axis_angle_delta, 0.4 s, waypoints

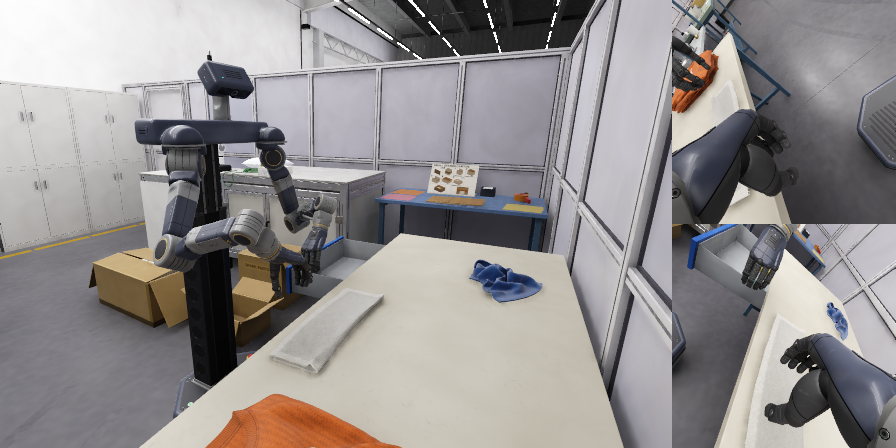R 498 -241 931, 5 8 -100, 16 98 9, 60, tips 15 9 124, 21 84 125, 4 85 125, -12 84 122, -28 87 109. L 375 59 863, 5 9 -99, -3 100 9, 28, tips 15 -25 124, 21 -68 126, 4 -68 125, -13 -68 122, -27 -70 109. Base. Camera 1056 -965 1346, -48 84 -25, 87 50 1

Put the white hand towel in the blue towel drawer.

right position: 7.6 8.2 -6.7; rotation: -0.34 0.02 0.94 15.0; gripper: 6.0; thumb: 0.0 0.0 0.0; index: 0.0 0.0 0.0; middle: 0.0 0.0 0.0; ring: 0.0 0.0 0.0; little: 0.0 -0.1 0.0
left position: 0.0 0.0 0.0; gripper: 2.8; thumb: 0.0 0.0 0.0; index: 0.0 0.0 0.0; middle: 0.0 -0.1 0.1; ring: 0.0 0.0 0.0; little: 0.0 0.0 0.0
base: 0.0 0.0 0.0
